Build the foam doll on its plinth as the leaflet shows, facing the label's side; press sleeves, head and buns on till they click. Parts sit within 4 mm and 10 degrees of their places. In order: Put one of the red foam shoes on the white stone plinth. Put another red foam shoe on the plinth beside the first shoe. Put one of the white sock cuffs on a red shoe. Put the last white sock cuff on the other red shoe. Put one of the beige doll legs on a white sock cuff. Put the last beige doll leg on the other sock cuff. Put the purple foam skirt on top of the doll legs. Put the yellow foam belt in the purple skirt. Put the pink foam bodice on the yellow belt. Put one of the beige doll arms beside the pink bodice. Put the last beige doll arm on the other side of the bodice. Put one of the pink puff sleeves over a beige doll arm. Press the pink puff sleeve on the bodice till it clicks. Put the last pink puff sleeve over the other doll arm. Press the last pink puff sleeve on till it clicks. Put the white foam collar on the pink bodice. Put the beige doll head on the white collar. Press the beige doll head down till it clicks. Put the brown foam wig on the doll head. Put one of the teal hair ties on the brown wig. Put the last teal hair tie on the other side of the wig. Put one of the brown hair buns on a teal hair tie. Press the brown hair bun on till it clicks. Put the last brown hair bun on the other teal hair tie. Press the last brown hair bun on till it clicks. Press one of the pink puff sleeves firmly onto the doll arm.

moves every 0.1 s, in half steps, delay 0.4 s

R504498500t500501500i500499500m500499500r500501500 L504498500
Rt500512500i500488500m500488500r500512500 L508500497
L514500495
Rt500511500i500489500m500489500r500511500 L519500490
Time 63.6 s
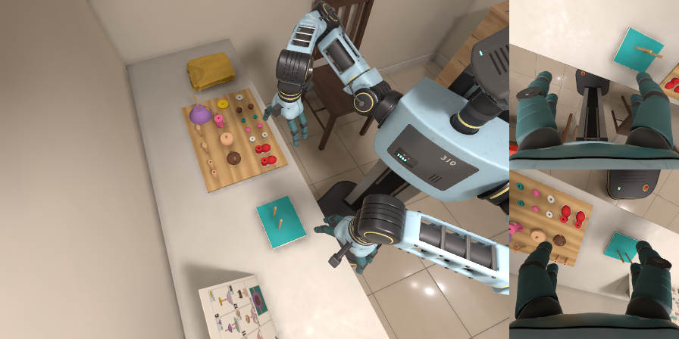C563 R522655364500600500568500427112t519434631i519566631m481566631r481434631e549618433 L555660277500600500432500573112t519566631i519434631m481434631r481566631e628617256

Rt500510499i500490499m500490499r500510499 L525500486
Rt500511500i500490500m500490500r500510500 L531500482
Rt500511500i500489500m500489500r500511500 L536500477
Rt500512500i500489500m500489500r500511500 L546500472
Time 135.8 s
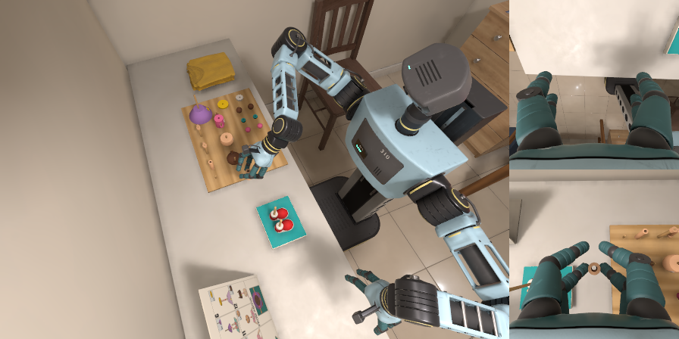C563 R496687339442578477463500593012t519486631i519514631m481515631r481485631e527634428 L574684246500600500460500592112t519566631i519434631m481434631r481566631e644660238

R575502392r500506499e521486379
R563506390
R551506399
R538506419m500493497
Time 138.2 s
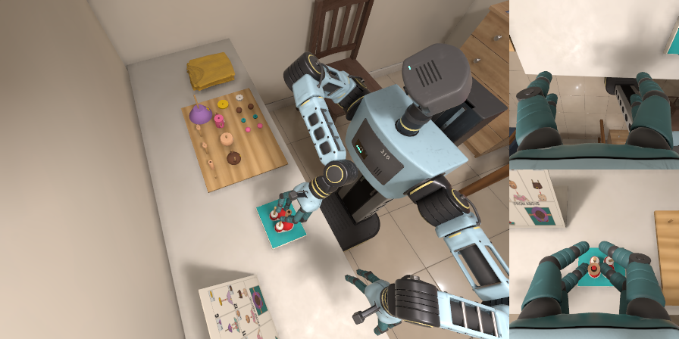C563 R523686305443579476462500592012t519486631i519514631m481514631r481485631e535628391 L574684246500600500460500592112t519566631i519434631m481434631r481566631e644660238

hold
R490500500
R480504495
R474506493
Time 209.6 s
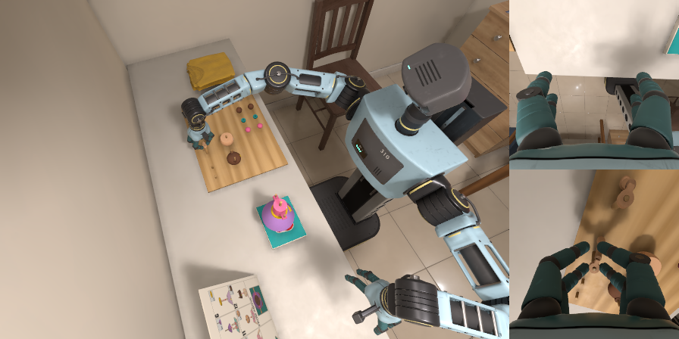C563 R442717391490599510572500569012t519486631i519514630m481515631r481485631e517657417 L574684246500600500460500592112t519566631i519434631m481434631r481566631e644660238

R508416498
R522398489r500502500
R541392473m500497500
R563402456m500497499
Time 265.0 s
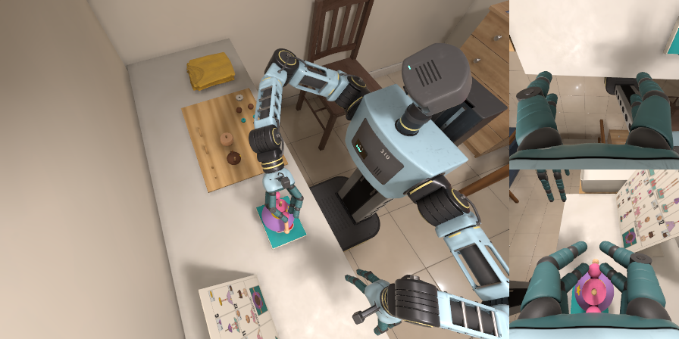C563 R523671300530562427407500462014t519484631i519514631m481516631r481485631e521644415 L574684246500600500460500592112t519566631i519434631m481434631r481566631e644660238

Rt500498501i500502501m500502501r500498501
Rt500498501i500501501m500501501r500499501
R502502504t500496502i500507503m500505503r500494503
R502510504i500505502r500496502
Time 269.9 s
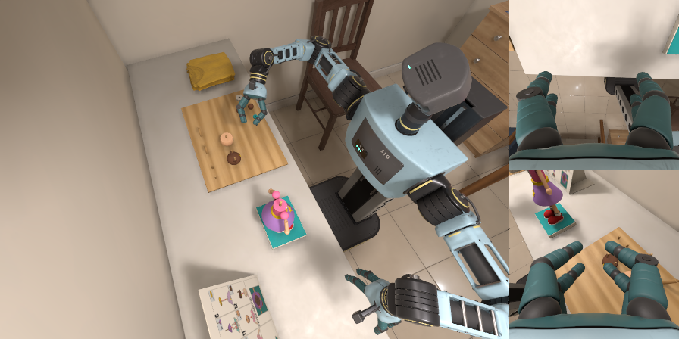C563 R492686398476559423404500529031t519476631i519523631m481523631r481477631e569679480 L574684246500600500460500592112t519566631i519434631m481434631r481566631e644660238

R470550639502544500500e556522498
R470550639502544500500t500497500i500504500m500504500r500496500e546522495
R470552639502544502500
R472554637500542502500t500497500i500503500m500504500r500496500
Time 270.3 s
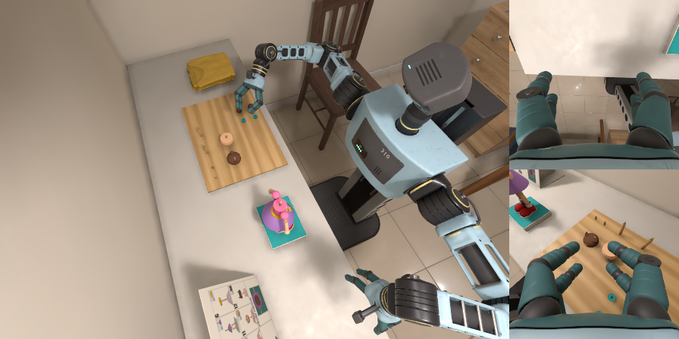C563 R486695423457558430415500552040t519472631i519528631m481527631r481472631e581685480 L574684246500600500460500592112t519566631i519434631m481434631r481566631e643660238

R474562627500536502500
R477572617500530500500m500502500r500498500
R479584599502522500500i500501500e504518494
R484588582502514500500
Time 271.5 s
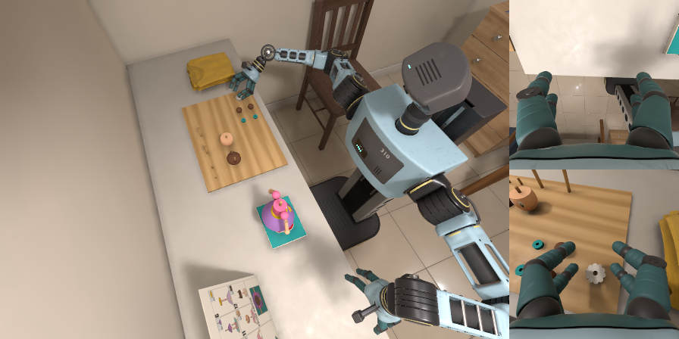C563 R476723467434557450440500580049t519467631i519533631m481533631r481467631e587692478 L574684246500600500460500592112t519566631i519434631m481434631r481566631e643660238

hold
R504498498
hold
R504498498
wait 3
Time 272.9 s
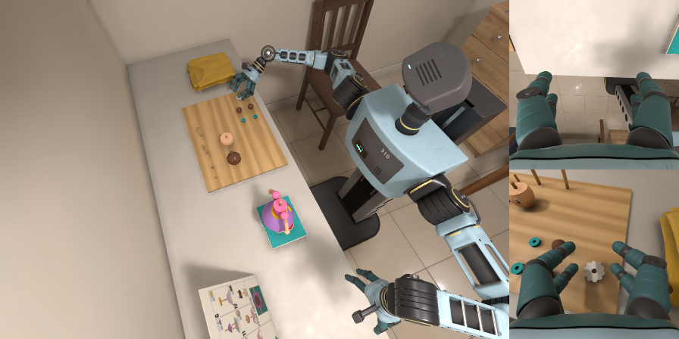C563 R476724467434557451440500580049t519467631i519533631m481533631r481467631e587692478 L574684246500600500460500592112t519566631i519434631m481434631r481566631e643660238

R504508500
hold
Rt500506500i500494500m500494500r500506500
R502500500t500501500i500497500m500497500r500503500
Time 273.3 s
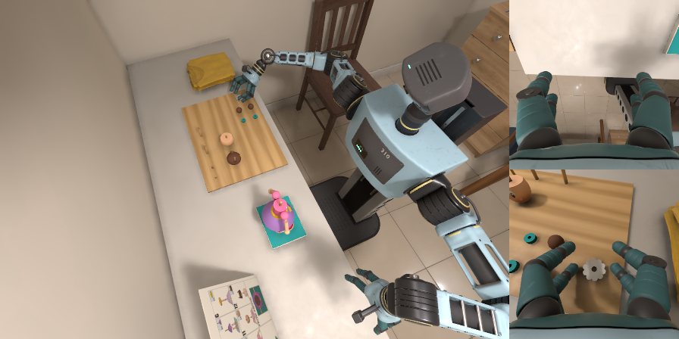C563 R476728467434557451440500580049t519467631i519533631m481533631r481467631e587693478 L574684246500600500460500592112t519566631i519434631m481434631r481566631e643660238

Rt500505500i500492499m500492499r500508499
Rt500506499i500491498m500490498r500510498
Rt500506499
Rt500506499i500493499m500492499r500508499
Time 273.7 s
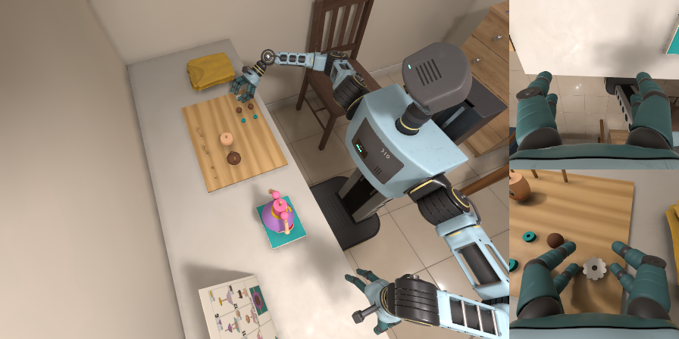C563 R476728467434557451440500580043t519470631i519530631m481531631r481470631e587693478 L574684246500600500460500592112t519566631i519434631m481434631r481566631e643660238

Rt500504500i500494500m500493499r500507499
Rt500504500r500507499
Rt500502500
hold
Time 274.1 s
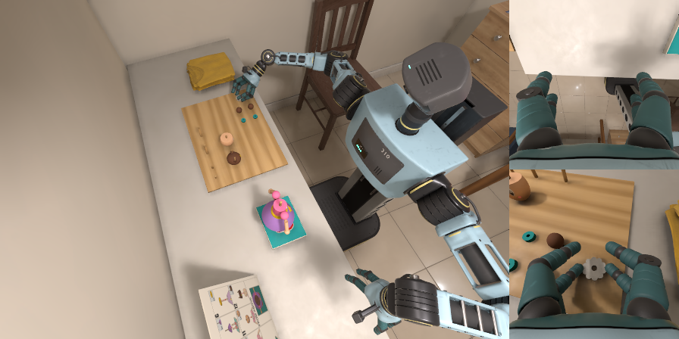C563 R476728467434557451440500580030t519476630i519522629m481524630r481476630e587693478 L574684246500600500460500592112t519566631i519434631m481434631r481566631e643660238

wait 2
R502480500
R502458500
R502424498t500498501i500505502m500499501r500500501e498484506
R502398494e498482506
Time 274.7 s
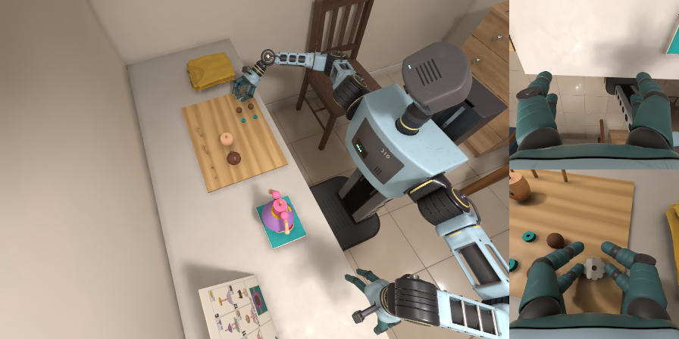C563 R476728467434557451440500580022t519479630i519517629m481523630r481477630e587693478 L574684246500600500460500592112t519566631i519434631m481434631r481566631e643660238

R507386476500494500500
R513386452500486500500
R520404419500478500500r500502500
R525424393500470500500i500501500m500498500e490488504
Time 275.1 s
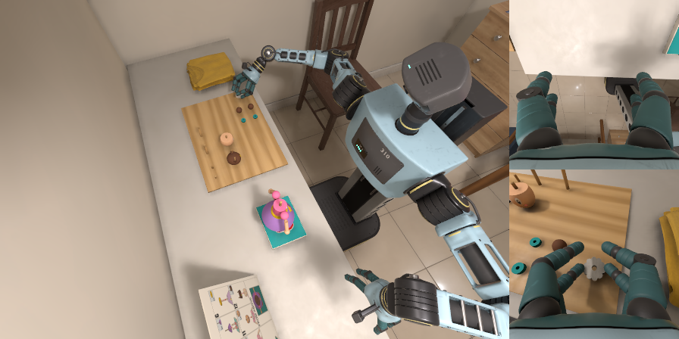C563 R476719467434557451440500580026t519478631i519520631m481524631r481476631e587691479 L574684246500600500460500592112t519566631i519434631m481434631r481566631e643660238

R530440377498466500500r500503500e486494502
R532450369498464500500e480496501
R534454367498462500500
R534454365498462500500m500497499
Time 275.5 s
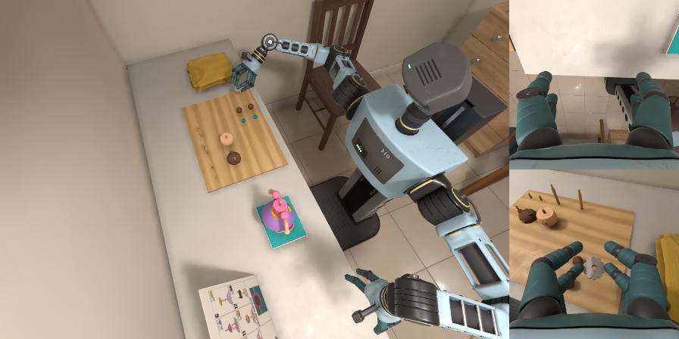C563 R478703457439558446433500574028t519477631i519522631m481524632r481476631e586687480 L574684246500600500460500592112t519566631i519434631m481434631r481566631e643660238

R534454365498462500500r500503499
R534454365498462502500e452482501
R534454365498462500500m500497499e444480498
R534454365498460500500r500504499
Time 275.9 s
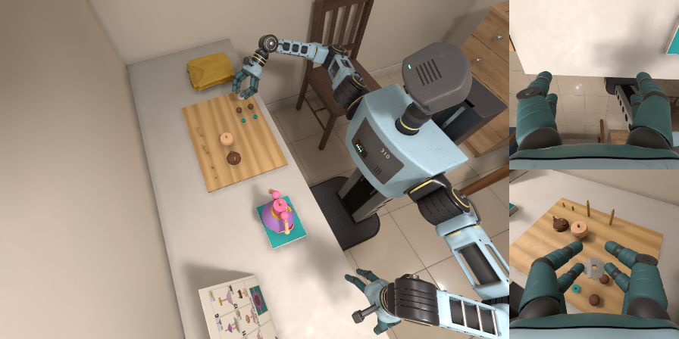C563 R483695436451558435420500560029t519477631i519522631m481524632r481477632e583686480 L574684246500600500460500592112t519566631i519434631m481434631r481566631e643660238

R534454365498460500500
R536454365500462502500m500496499
R536454365498462502500
R534454365498462500500
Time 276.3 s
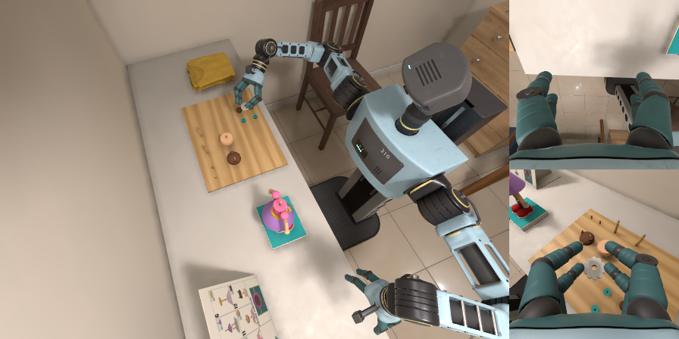C563 R488688414465558426410500543029t519477631i519522631m481523631r481477631e575682480 L574684246500600500460500592112t519566631i519434631m481434631r481566631e643660238

R534454365498462500500
R534454365498462500500r500504499
R534454365498464500500
R534456365498464500500
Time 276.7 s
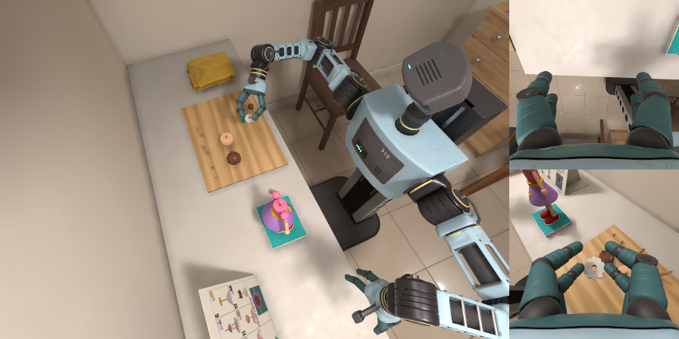C563 R494681393481558421403500523029t519477631i519522631m481523631r481477631e563675479 L574684246500600500460500592112t519566631i519434631m481434631r481566631e643660238

R534454365498464500500m500496499e410428429
R534454365498464500500r500505499
R534454365498464502500
R534456365498466502500
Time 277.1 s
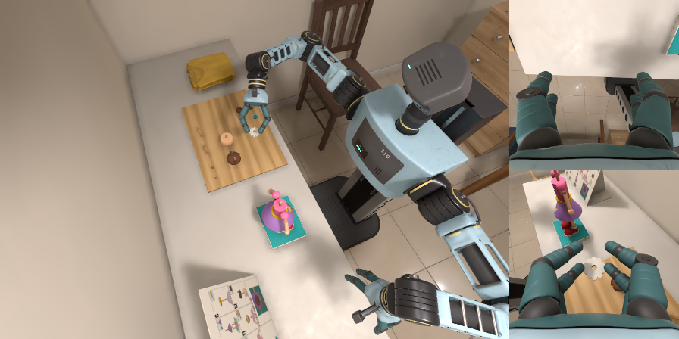C563 R500673369500558419400500501029t519477631i519522631m481523631r481477631e548665472 L574684246500600500460500592112t519566631i519434631m481434631r481566631e644660238

R536462365498468502500m500495499
R538468367496472500500e441452392
R540476371496478500500
R542484373496484500500
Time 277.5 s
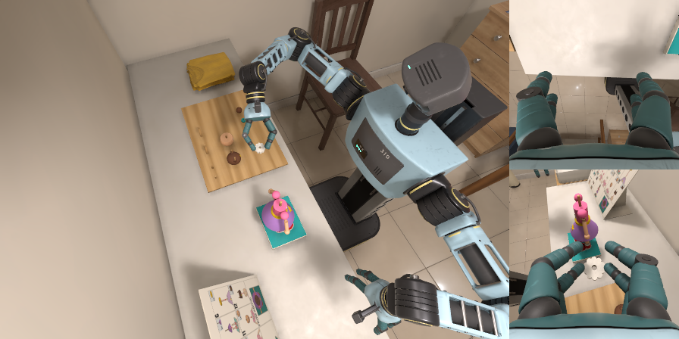C563 R504667350514558420401500483029t519477631i519522631m481523631r481477631e534654458 L574684246500600500460500592112t519566631i519434631m481434631r481566631e644660238

R546492377
R545498381498496502500r500504498
R547504387e485472408
R545506393m500495498e491474412
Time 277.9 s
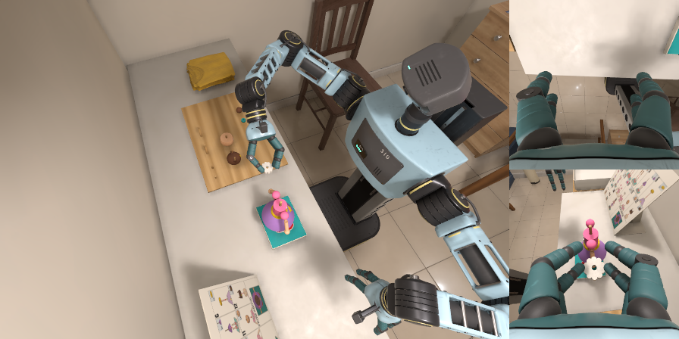C563 R511663329525558422405501469029t519477631i519522631m481523631r481477631e526647441 L574684246500600500460500592112t519566631i519434631m481434631r481566631e644660238

R539506411498500500500e494480426
R528504435
R517502460m500496499r500505499
hold
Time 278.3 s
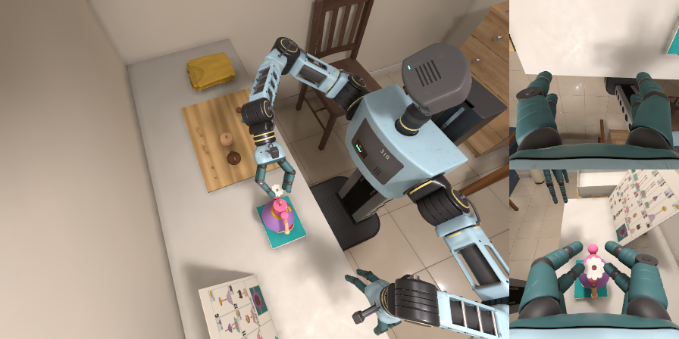C563 R518663311527558423406500467029t519477631i519522631m481523631r481477631e523643426 L574684246500600500460500592112t519566631i519434631m481434631r481566631e644660238

hold
Rr500505500
hold
hold
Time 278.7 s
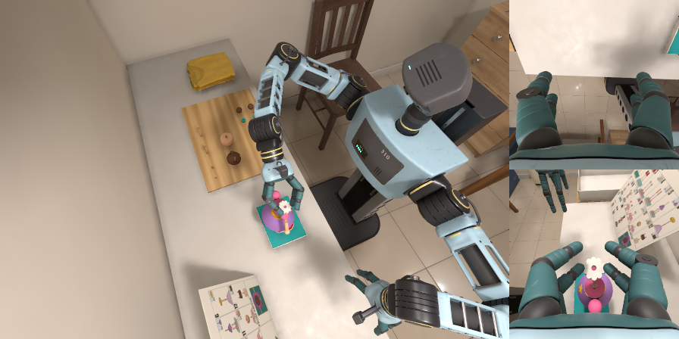C563 R521664302527558423406500467029t519477631i519522631m481522631r481477630e522641419 L574684246500600500460500592112t519566631i519434631m481434631r481566631e644660238

hold
R500500504m500496500
R500500506
Rm500496500
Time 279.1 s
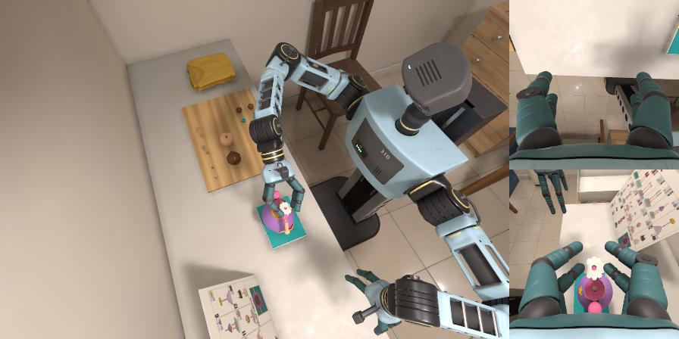C563 R521664302527557423406500467029t519477631i519522631m481522631r481477631e522641419 L574684246500600500460500592112t519566631i519434631m481434631r481566631e644660238

hold
hold
Rm500496499
hold
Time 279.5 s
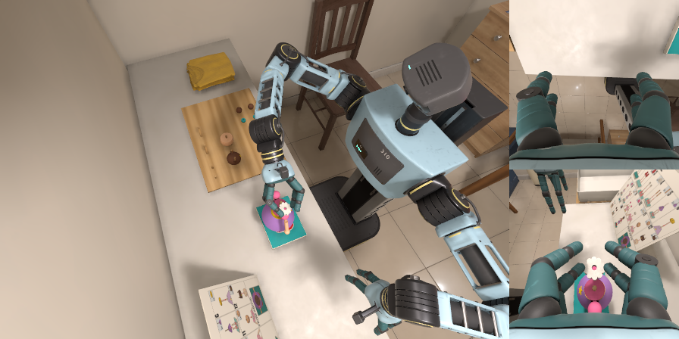C563 R521664302527557423406500467029t519477631i519522631m481523631r481478631e522641419 L574684246500600500460500592112t519566631i519434631m481434631r481566631e644660238

hold
hold
Rr500504498
Rm500496498
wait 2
R495502518
R491504532
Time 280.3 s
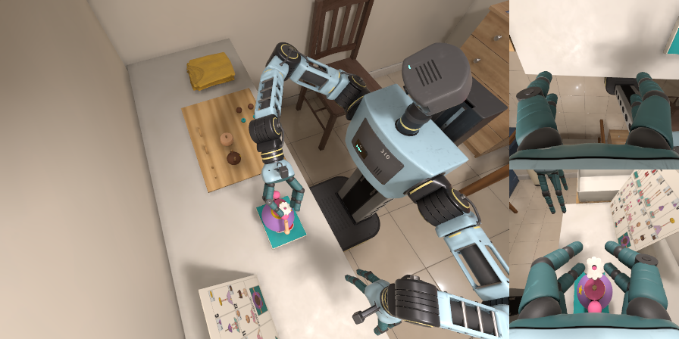C563 R521664302527557423406500467029t519477631i519522631m481523631r481478631e522641419 L574684246500600500460500592112t519566631i519434631m481434631r481566631e644660238

R487506542
R489508542
R493512530500500502500r500503499
R497516518r500503500
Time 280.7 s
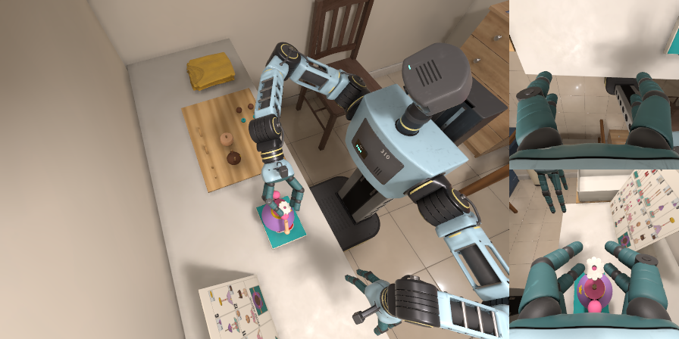C563 R521664303527557423405500467029t519477631i519522631m481523631r481478631e522642421 L574684246500600500460500592112t519566631i519434631m481434631r481566631e644660238

R500520508m500496500
R500524504
R502530502m500496500
R502534502
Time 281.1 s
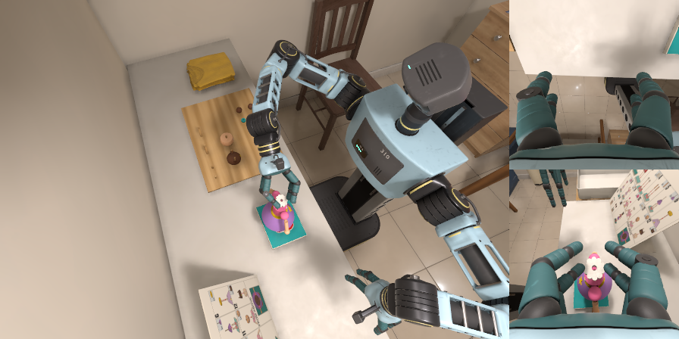C563 R519667309526557422405499467029t519477631i519522631m481522631r481477631e522643425 L574684246500600500460500592112t519566631i519434631m481434631r481566631e644660238

R502534502
R500528502r500504499
R500520504
hold
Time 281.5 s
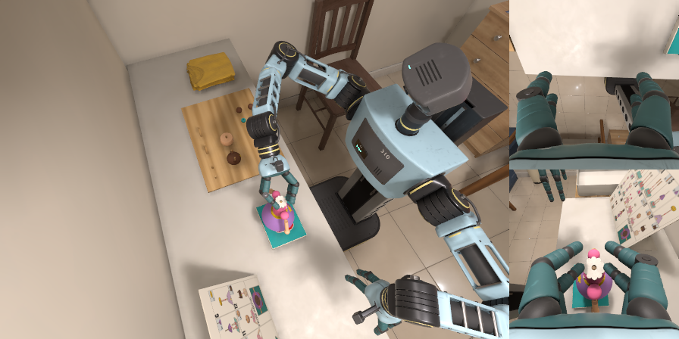C563 R519671309526557423405500467029t519477631i519522631m481522631r481477631e521645426 L574684246500600500460500592112t519566631i519434631m481434631r481566631e644660238

hold
R502500502r500505499
Re502494498
hold
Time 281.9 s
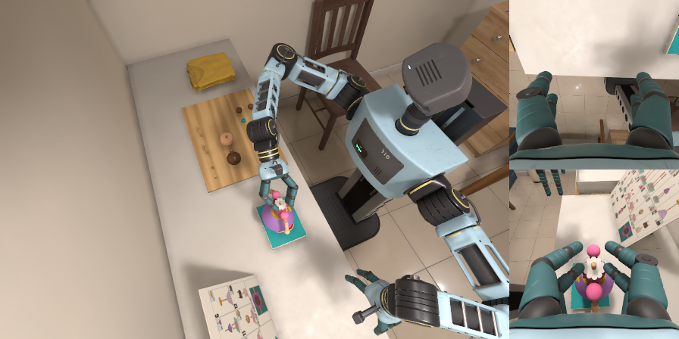C563 R519675309526557423405500467029t519477631i519522631m481522631r481477631e521647426 L574684246500600500460500592112t519566631i519434631m481434631r481566631e644660238

Rm500496499
hold
hold
hold
Rm500496498
